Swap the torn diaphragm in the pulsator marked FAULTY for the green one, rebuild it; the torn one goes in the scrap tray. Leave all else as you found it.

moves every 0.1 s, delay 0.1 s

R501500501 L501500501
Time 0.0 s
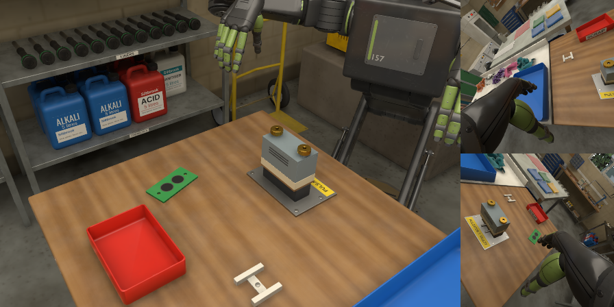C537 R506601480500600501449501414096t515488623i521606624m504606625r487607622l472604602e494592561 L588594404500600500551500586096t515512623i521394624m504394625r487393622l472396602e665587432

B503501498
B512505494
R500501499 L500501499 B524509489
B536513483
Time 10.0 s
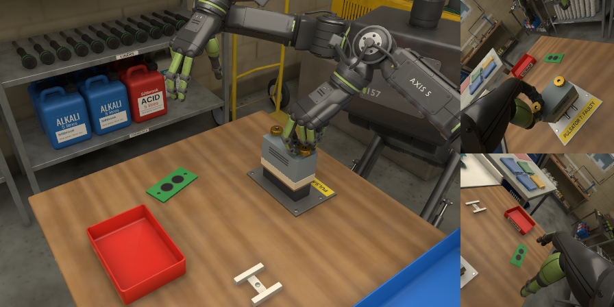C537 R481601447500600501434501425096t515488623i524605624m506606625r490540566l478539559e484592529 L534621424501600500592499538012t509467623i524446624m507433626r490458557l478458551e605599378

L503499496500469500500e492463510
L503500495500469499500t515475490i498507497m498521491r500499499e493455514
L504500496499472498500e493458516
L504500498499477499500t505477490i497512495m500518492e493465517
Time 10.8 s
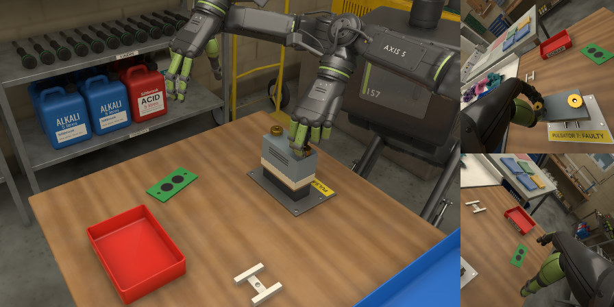C537 R481601447500600501434501425096t515488623i524605624m506606625r490540566l478539559e484592529 L533621423500600500558500581012t521465624i525442626m506435625r490457556l478458551e601576386

Lt498477491i497516494
hold
Lt497480492i497514495m499515494
Lt499492497i498505498m500506498
L504500499t500501500i499499500m500499500e503494501
Lt500503500i499497500m501497500e503493501
L504501499t500504500i499496500m500496500
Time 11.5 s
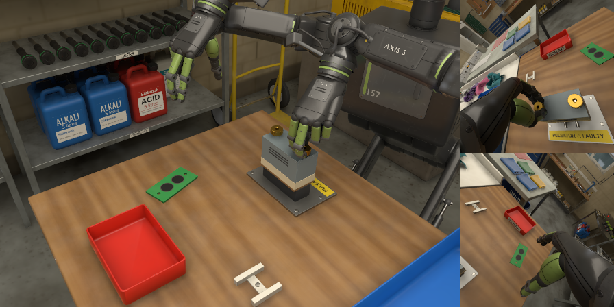C537 R481601447500600501434501425096t515488623i524605624m506606625r490540566l478539559e484592529 L534621423500600500558500581016t521467624i525439626m506433626r490457556l478458551e601575387

Lt497515500i499484499m500487499r500500503l500501503
Lt495518500i499481498m500483498r500501503
L505501492t495513500i499482497m500491499r500502507l501502506e508495497
L507501484i499495499m501500500r500501504l500501504e515495493
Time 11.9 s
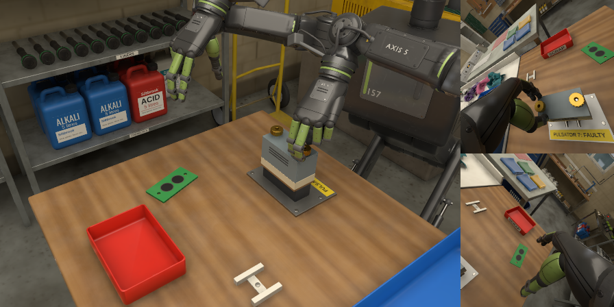C537 R481601447500600501434501425096t515488623i524605624m506606625r490540566l478539559e484592529 L535621421501600500558500581049t517483624i524420624m506418625r490459559l478459554e603574386

L506500480i500502501m500505501r500501503l500500503
L501501482r500500502l500500502
L497501492i500503501
L495501505r500500502
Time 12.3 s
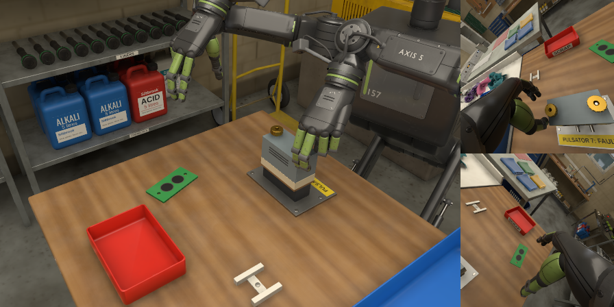C537 R481601447500600501434501425096t515488623i524605624m506606625r490540566l478539559e484592529 L535621414501600500558499581047t516484624i524422625m506423625r490459563l478460558e607574383

L493500512500502500500r500500502l500500501
L492500514500505500500
L489500511500506500500t500499501r500500502
L486500507500506500500l501501501
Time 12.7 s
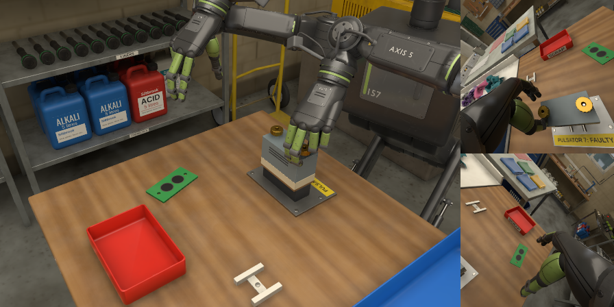C537 R481601447500600501434501425096t515488623i524605624m506606625r490540566l478539559e484592529 L531621420501600500563499578047t515485624i524423625m506423625r490459565l478460559e603574386

L485500500500507501500
L487501494500507501500
L492501489500506501500t500496500
L497501485500506501500t500494499
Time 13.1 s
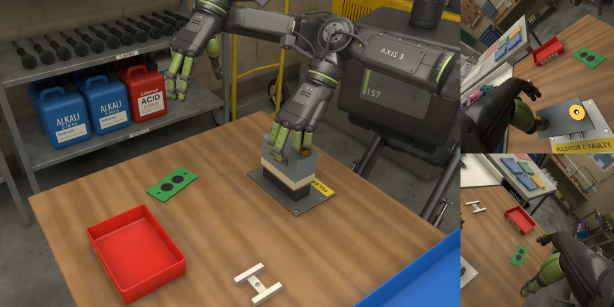C537 R481601447500600501434501425096t515488623i524605624m506606625r490540566l478539559e484592529 L525621419501600500570499571051t518488625i524423625m506423625r490459566l479461560e601576386

L503501485500506500500t497492499
L510501486499507500500t493492499
L515501491499507500500
L518501496500507499500t487500500
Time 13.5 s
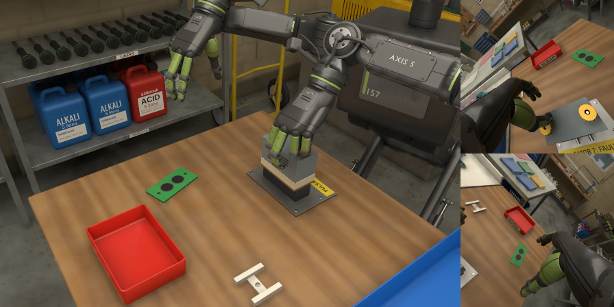C537 R481601447500600501434501425096t515488623i524605624m506606625r490540566l478539559e484592529 L527621414500600500577500564036t523473623i524423625m506423625r490459566l479461560e607578382

L517501506500508499500t486507500
L513502514500507500500t490512501
L506501518500505500500t494513501
L499501517t499510501
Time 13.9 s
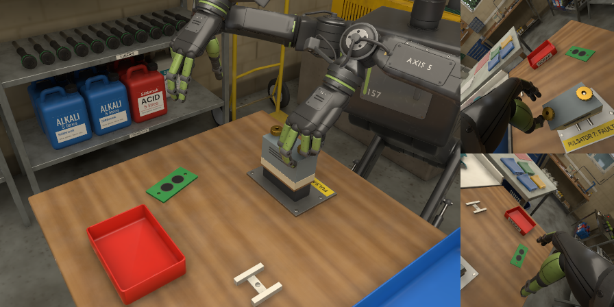C537 R482601447500600501434501425096t515488623i524605624m506606625r490540566l478539559e484592529 L532621418501600500582499557044t508482624i524423625m506423625r490459566l479461560e609578380

L492500512t503505501
L488500507t506500501
L487500501t507497500
L488501495t506495500
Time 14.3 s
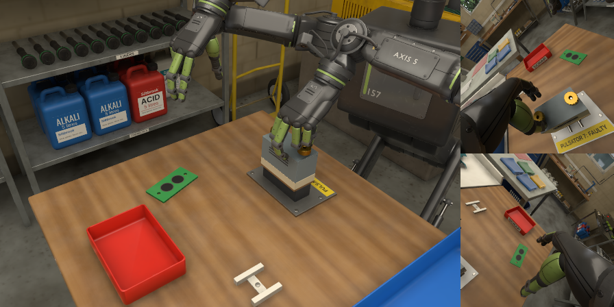C537 R481601447500600501434501425096t515488623i524605624m506606625r490540566l478539559e484592529 L527621422501600500583499556051t513489625i524423625m506423625r490459566l479461560e604578384

L491501489t504493500
L495501485t502492500
L502501483t499491499
L509501484t495492499
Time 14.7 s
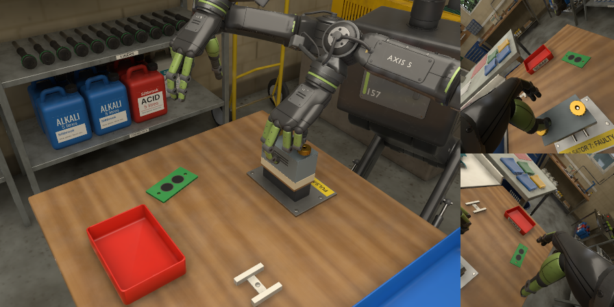C537 R481601447500600501434501425096t515488623i524605624m506606625r490540566l478539559e484592529 L524621418501600500582499557048t525485625i524423625m506423625r490459566l479461560e604579383

L514501488
L518501493t486500500
L518502502t487507501
L516502509t489512501
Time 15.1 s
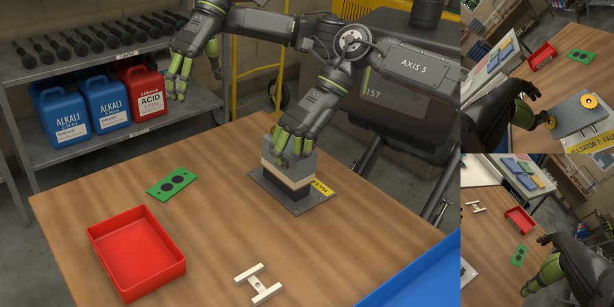C537 R481601446500600501434501425096t515488623i524605624m506606625r490540566l478539559e484592529 L529621415501600500582500557033t515471622i524423625m506423625r490459566l479461560e609580380

L509501515t494515502
L502501517t499514501
L495501514t502509501
L491501509t505503501
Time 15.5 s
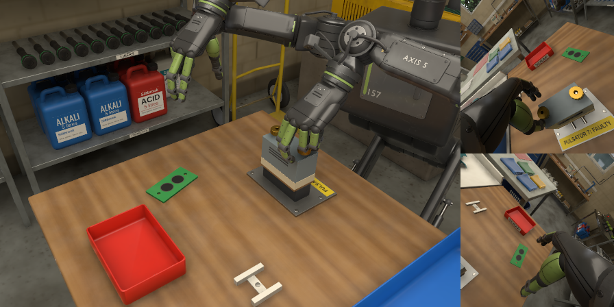C537 R481601447500600501434501425096t515488623i524605624m506606625r490540566l478539559e484592529 L530621421501600500582499557049t509487624i524423625m506423625r490459566l479461560e607579382

L488500503t505498500
L487500497t504496500
L490501492t503495500
L493501486t502492500
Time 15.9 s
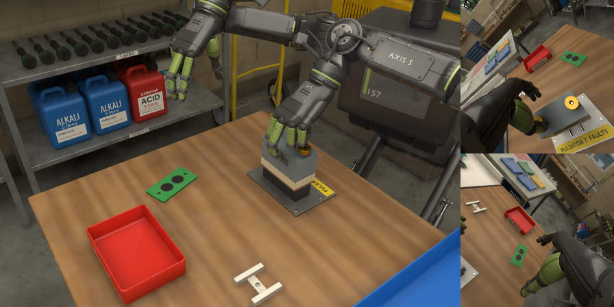C537 R481601447500600501434501425096t515488623i524605624m506606625r490540566l478539559e484592529 L525621421501600500583499556053t516490625i524423625m506423625r490459566l479461560e603579384

L499501483t500490500
L506501483t496490499
L512501486t491491499
L517501489t486494499
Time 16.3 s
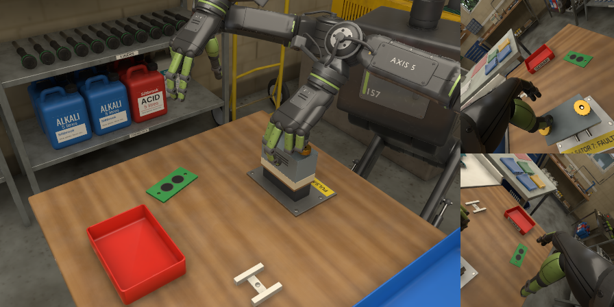C537 R481601447500600501434501425096t515488623i524605624m506606625r490540566l478539559e484592529 L525621416501600501582499557040t528478623i524423625m506423625r490459566l479461560e606580381

L519501496t483501500e514497493
L517502506t486509501e508495497
L511501513t492513501
L505501516t497514501
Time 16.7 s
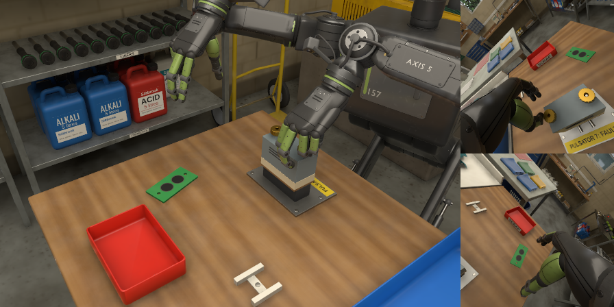C537 R482601447500600501434501425096t515488623i524605624m506606625r490540566l478539559e484592529 L531621417501600500582499557040t508477623i524423625m506423625r490459566l479461560e609579380

L498501515t501510501
L492501512t503506501
L488500505t506500501
L487500500t506497501
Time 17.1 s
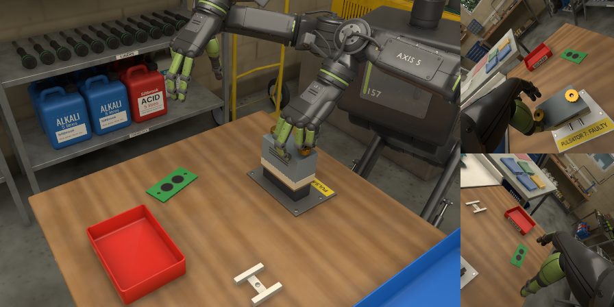C537 R481601447500600501434501425096t515488623i524605624m506606625r490540566l478539559e484592529 L528621422501600500582499557051t510488624i524423625m506423625r490459566l479461560e605578383

L491501498t505495500
Lt504493500
Lt502492500
Lt501492500
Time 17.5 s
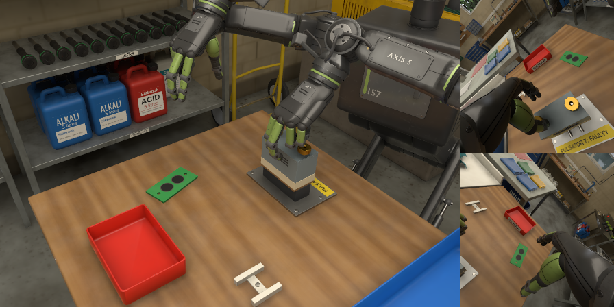C537 R481601447500600501434501425096t515488623i524605624m506606625r490540566l478539559e484592529 L526621421501600500582499557048t517486625i524423625m506423625r490459566l479461560e603579384

L500500499t499494499
L498500495
L496500490t498498499
L499501486t497500500
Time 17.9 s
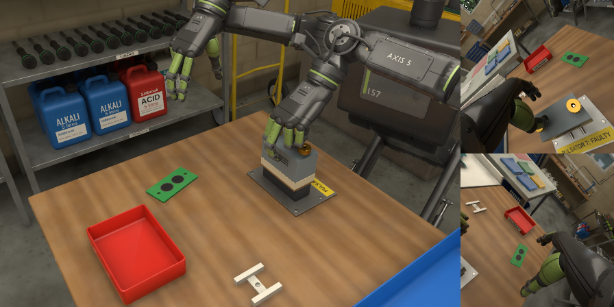C537 R481601447500600501434501425096t515488623i524605624m506606625r490540566l478539559e484592529 L524621420501600500582499557044t519481624i524423625m506423625r490459566l479461560e603579383

L504501484
L510501486t492501500
L516501491t490504500
L518501498t490508501
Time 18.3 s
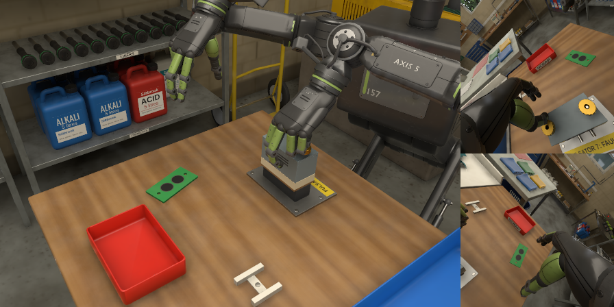C537 R481601447500600501434501425096t515488623i524605624m506606625r490540566l478539559e484592529 L527620414501600500582499557037t517474623i524423625m506423625r490459566l479461560e607580380

L517501506t493511501
L512501513t497511501
L506500515t502505500
L499500514t504500500e492494507
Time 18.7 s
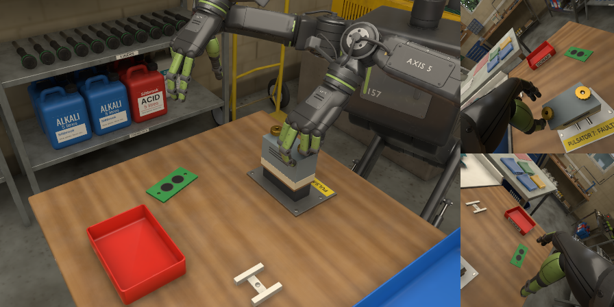C537 R481601447500600501434501425096t515488623i524605624m506606625r490540566l478539559e484592529 L532621418501600500582499557048t510486624i524423625m506423625r490459566l479461560e609579380

L493500513t505498500e490494508
L489500508
L487501502
L487501495t501497500
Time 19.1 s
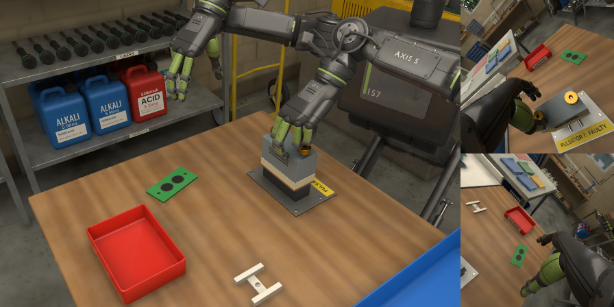C537 R481601447500600501434501425096t515488623i524605624m506606625r490540566l478539559e484592529 L527620422501600500582499557048t515486624i524423625m506423625r490459566l479461560e604578383

L490501489
L496501485t499495500
L502501483t497494500
L508501484t493493500
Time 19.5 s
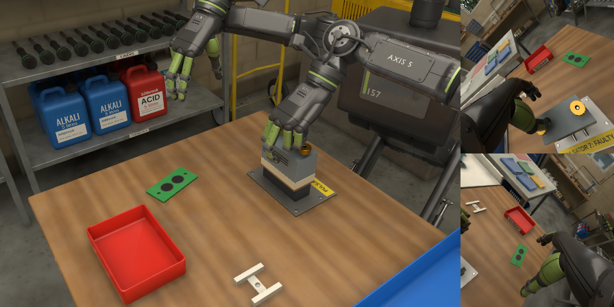C537 R481601447500600501434501425096t515488623i524605624m506606625r490540566l478539559e484592529 L524620418501600500582499557049t525486625i524423625m506423625r490459566l479461560e604579383

L513501486
L518501492t488498500
L519502500t485506500
L515502509t487512500
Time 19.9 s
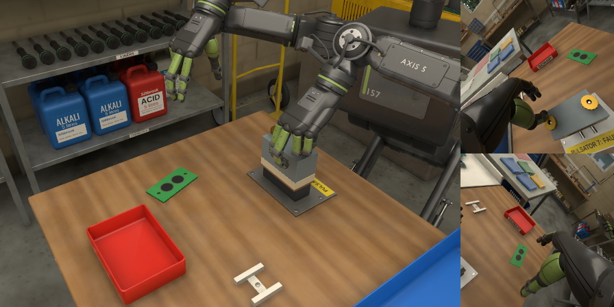C537 R481601446500600501434501425096t515488623i524605624m506606625r490540566l478539559e484592529 L529620414501600500582499557033t516471623i524423625m506423625r490459566l479461560e609580380

L510501515t491515500
L503500517t496513501
L496500515t503506501
L491501510t506500501
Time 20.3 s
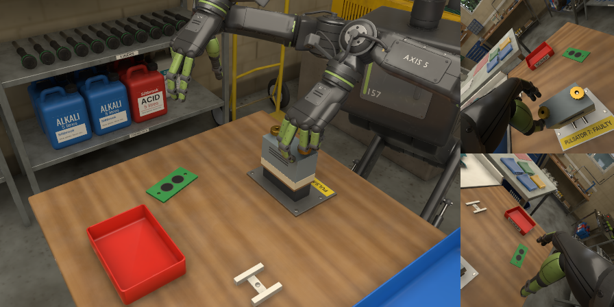C537 R481601447500600501434501425096t515488623i524605624m506606625r490540566l478539559e484592529 L530620421501600500582499557049t508486624i524423625m506423625r490459566l479461560e607579381

L488501504t507498501e490497507
L487500497t506496500
L488500492t504495500
L492501488500504500500t502493500
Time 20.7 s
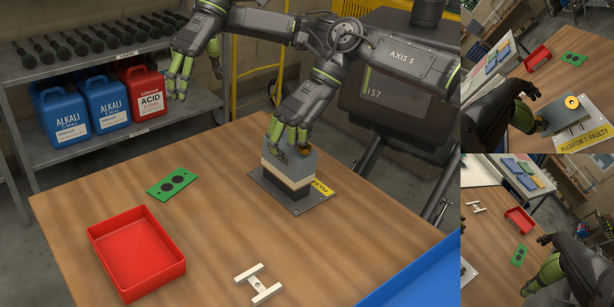C537 R481601447500600501434501425096t515488623i524605624m506606625r490540566l478539559e484592529 L525620421501600500582499557051t517489625i524423625m506423625r490459566l479461560e603578384

L497501486500510501500t499492499
L504501486500513501500t497492499
L511501488500513500500t491492499
L515501493499513500500t490497500
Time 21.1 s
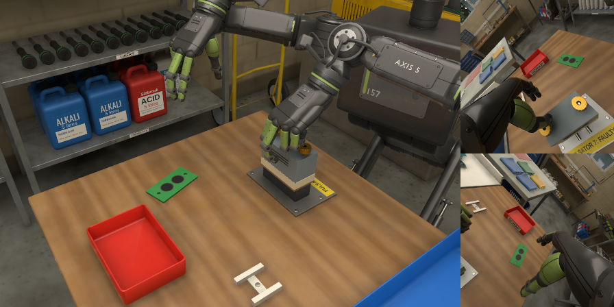C537 R481601447500600501434501425096t515488623i524605624m506606625r490540566l478539559e484592529 L525620417501600500590499543037t525475623i524423625m506423625r490459566l479461560e608581380

L517501501500514500500t487506501
L515502510500515500500t491511501
L511501517500515500500t495513501
L504500520500514500500t500510501
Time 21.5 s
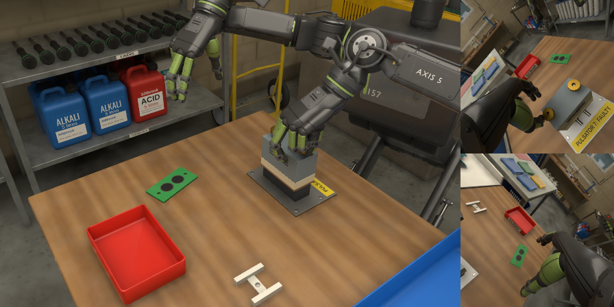C537 R482601447500600501434501425096t515488623i524605624m506606625r490540566l478539559e484592529 L530620419501600500597499523044t509481623i524423625m506423625r490459566l479461560e613584376

L497501519500513500500t502506501
L491501515500513500500t503503501e491501504
L487500510501513500500t504500501
L487500503501513500500t503498500
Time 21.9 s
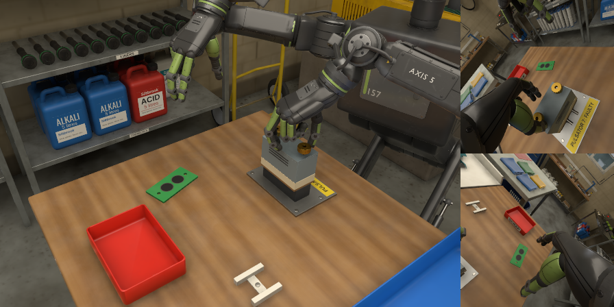C537 R481601447500600501434501425096t515488623i524605624m506606625r490540566l478539559e484592529 L527620426501600500600499503052t513490625i524423625m506423625r490459566l479461560e609585378

L488501497500513501500t502495500
L489501495500509501500t500496499
L491501495t497496499
L500501503t495498500
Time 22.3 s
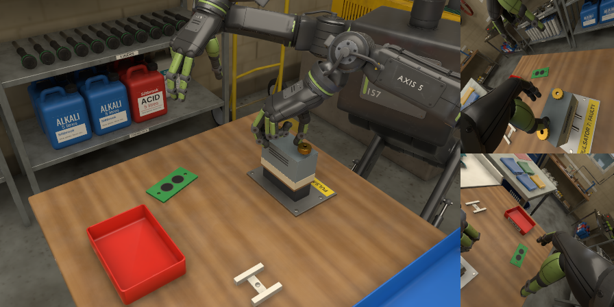C537 R481601447500600501434501425096t515488623i524605624m506606625r490540566l478539559e484592529 L521620425501600500599499490046t516484624i524423625m506423625r490459566l479461560e606588379

L511501514t498499500
L521500512t499500500
L526500502t500501500
L521500496500504500500
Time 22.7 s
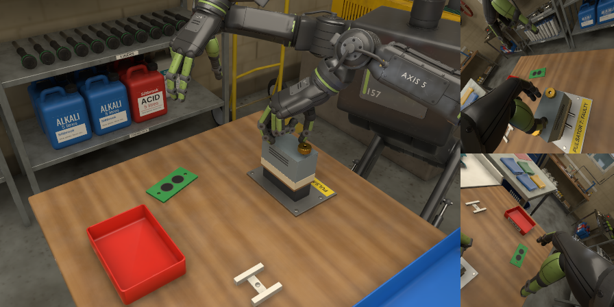C537 R481601447500600501434501425096t515488623i524605624m506606625r490540566l478539559e484592529 L529620429501600500600499490046t514483624i524423625m506423625r490459566l479461560e610587377

L511501494500509500500
L506501493500513500500
L505501492500516500500
L505501492500517500500e506509496
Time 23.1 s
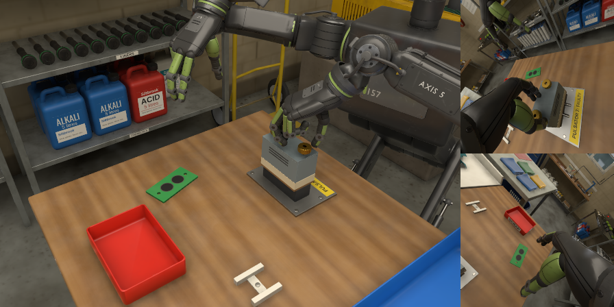C537 R481601447500600501434501425096t515488623i524605624m506606625r490540566l478539559e484592529 L532620426500600500596499472046t514484624i524423625m506423625r490459566l479461560e614591374

L506501492500516500500e507507496
L505501493500514500500
L504501495500512500500
L503501497500507500500
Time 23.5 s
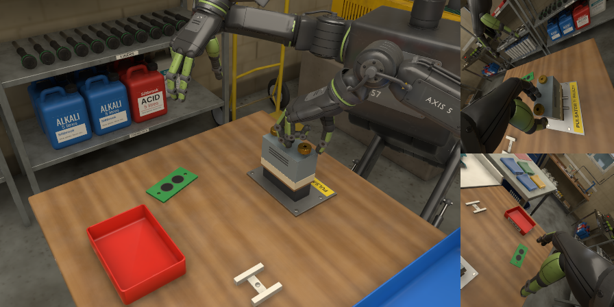C537 R481601447500600501434501425096t515488623i524605624m506606625r490540566l478539559e484592529 L534620423501600500588499452046t514484624i524423625m506423625r490459566l479461560e616594373

hold
hold
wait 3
Rt500511501i500485501m500488500 Lt501495500i500505500m500505500
hold
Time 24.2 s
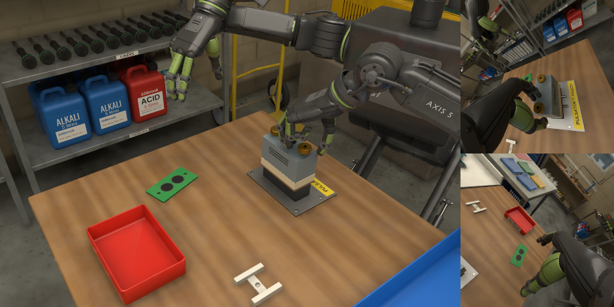C537 R481601447500600501434501425096t515490624i524602625m506604625r490540566l478539559e484592529 L534620423501600500587499450044t515483624i524424625m506424626r490459566l479461560e616595373

Rt500513501i500487500m500488500 Li500505500m500505500
Rt500512500i500490500m500488500 Lt500496500i500505500m500505500
Rt500513500i500488500m500488500 Lt500496500i500505500m500505500
Rt500512500i500489500m500488500 Lt500496500i500505500m500505500
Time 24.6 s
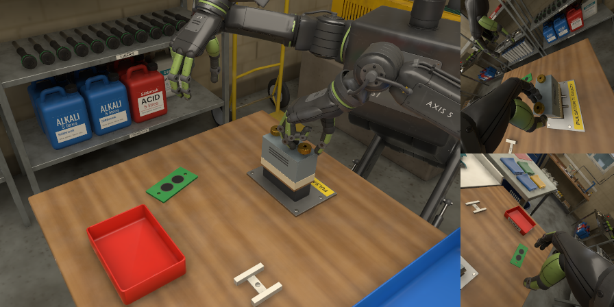C537 R481601447500600501434501425063t515507624i524584626m506587625r490540566l478539559e484592529 L534620423501600500587499450032t515477624i524431625m506431626r490459566l479461560e616595373

Rt500510500i500495500m500495500 Lt500496500i500505500m500505500
Rt500504500i500498500m500495500 Lt500496500i500505500m500505500
Rt500503500i500499500m500496500 Lt500496500i500505500m500506500
Rt500501500i500497500m500498500 Lt500495500i500505500m500501500
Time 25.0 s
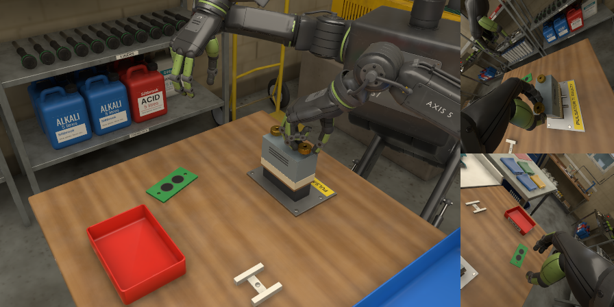C537 R481601447500600501434501425048t515515624i524578626m506579625r490540566l478539559e484592529 L534620423501600500587499450022t515473624i524437626m506435626r490459566l479461560e616595373

Rt500507499i499495499m500496499r500500498l501501498 Lt500495500i500505500m500500499
Rt500501500i500500499m500499500r499500500l501500500 Lt500499500i500501500m500503499
Ri500502500 Lt500494498i499503499m500507498r500500499l500500499
Rr500500501 Lt501489497i499505498m500509498r500500497l500500497
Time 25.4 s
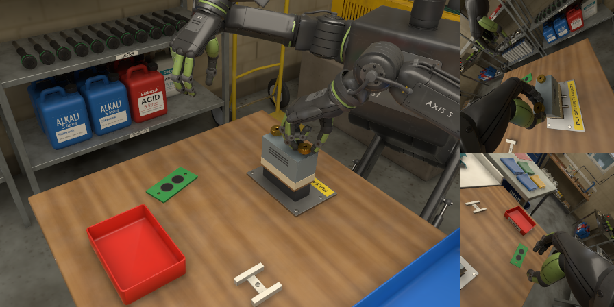C537 R481601447500600501434501425043t515518624i524576625m506577625r490540566l479539559e484592529 L534620423501600500587499450019t515472625i524438626m506436626r490459566l479461559e616595373

L501501500500496500500t501488497i499506498m500508497l501500497
Rt500499500 L501500500500488500500t501489497r500500497
L501500500500477500500r500500497l501499497
L501500500500466499500
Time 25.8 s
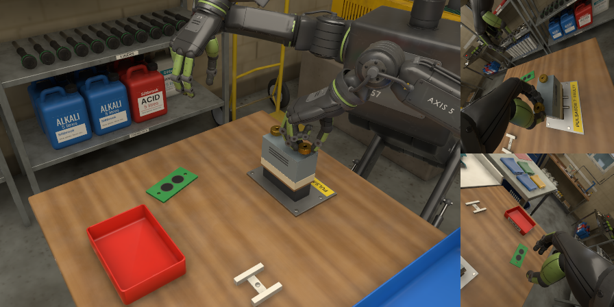C537 R481601447500600501434501425046t515517624i524578625m506577625r490540566l479539559e484592529 L534620423501600500594499467017t516470624i524439625m507437626r490460562l479461556e617592373

L502500500500459499500m499508497r500500497
L502500500500457500500t501488497i499506498m499509497r500500497l500500498
L502500500499457500500t501487496i498508497m499510496l500500498e484473514
L502501501499457499500t501486495i498509497m500511495r499499497l500500498
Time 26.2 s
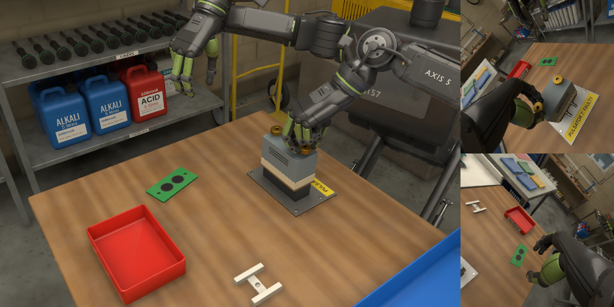C537 R481601447500600501434501425046t515516624i524578625m506577625r490540566l479539559e484592529 L534620423501600500596499529017t516469624i524438625m506436626r491460559l479460553e613582377

L502501501500457499500l500499498
L503501501500457499500t500487496e473478525
L503500501499463499500r500499499
L504500502499473499500
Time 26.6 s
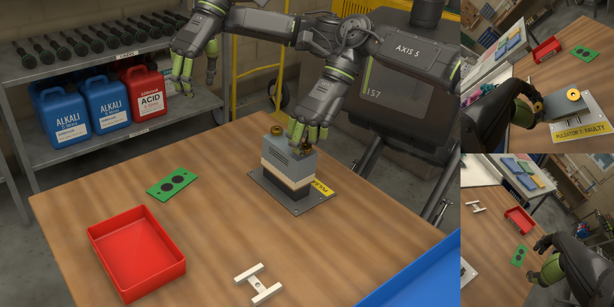C537 R481601447500600501434501425046t515516624i524578625m506577625r490540566l479539559e484592529 L533620422500600500561500579017t516469624i524438625m507436626r490459557l479459551e603573386

L504499501500481499500e490485516
L504498501500485499500r500499499l500499500e495479516
L505495501500490499500e500478514
L505490498e506482508
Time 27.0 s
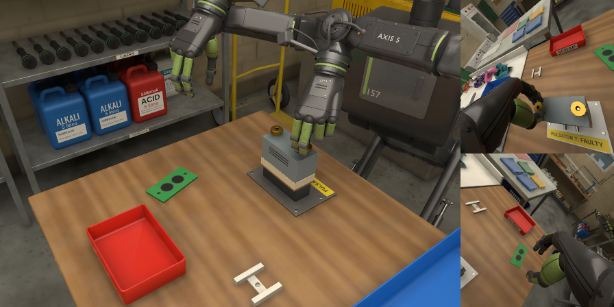C537 R481601447500600501434501425046t515516624i524578625m506577625r490540566l479539559e484592529 L534619422500600500541500591017t517469624i524438625m507436626r490458556l478458551e600566393

L510488490e513489498
L515490478500502499500t499490497i499505498m499508497r500499499
R504500498500502500500 L520494467500506500500
R510500497500506500500 L523497460500512500500i499504499m500507498
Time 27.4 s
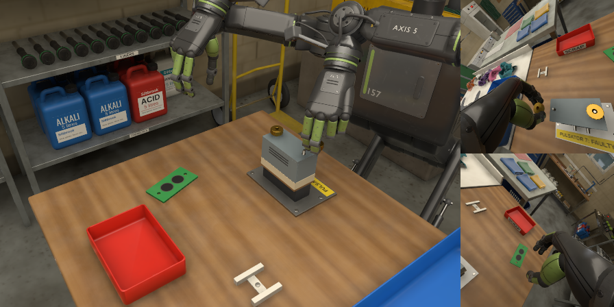C537 R482601447500600501433501426046t515516624i524578625m506577625r490540566l479539559e484591529 L539615413501600500544500590017t515471624i524440625m506437625r490457556l478458551e610564387

R518499496500510500500 L525500456500515500500t501489497
R525499495500514500500 L525501454500516500500t502487497
R528500495500516500500e503482482 L524503453500517500500t502485496i499506498m499509496
R529501495500517500500e505477482 L522505452500516500500t502484496i499507498m499510496
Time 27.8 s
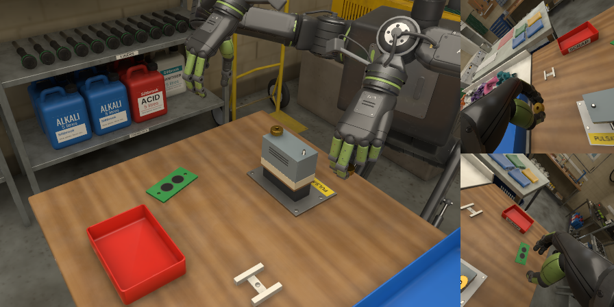C537 R491600445500600500420500440046t515516624i524578625m506577625r490540566l479539559e485587522 L550615393501600500565499576017t515470624i524440625m506437626r490457556l478458551e633572375

R529501495500517500500e506476480 L518507452500516500500
R528502494500517500500e508475478 L513510451500516500500
R528504495500518499500e510475477 L503514455500516500500t502484495
R528505495500518499500e512475476 L489518462499516500500
